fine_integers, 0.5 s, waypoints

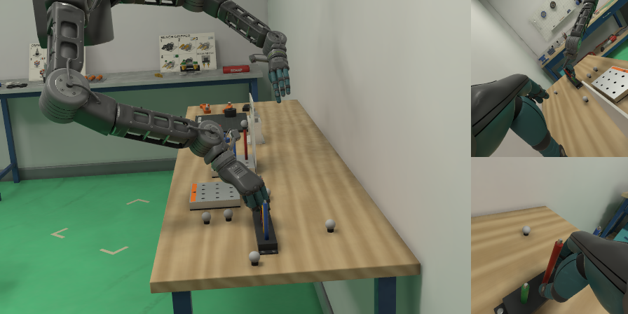R 479 -428 50, 29 19 -94, 54 -84 0, 10, tips 15 29 125, 15 64 125, 6 44 75, -10 40 66. L 582 61 243, 7 -35 -93, 7 94 -34, 96, tips 15 12 123, 21 -106 124, 4 -106 125, -13 -107 122. Camera 398 -1870 585, 2 96 -27, 100 -3 -6
47901,-42813,4963,-28705,-8461,-5154,967,1517,2919,12451,1507,6401,12528,633,4369,7472,-1018,4001,6648,58240,6120,24273,802,30095,-5389,9600,1505,1199,12309,2109,-10569,12422,398,-10623,12529,-1253,-10686,12156

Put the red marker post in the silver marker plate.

47915,-42827,4977,-28707,-8453,-5155,55,1523,3813,12460,1582,5567,12544,601,4359,7494,-1017,4000,6657,58243,6135,24276,802,30095,-5390,9600,1505,1199,12309,2110,-10569,12422,398,-10623,12529,-1253,-10686,12156
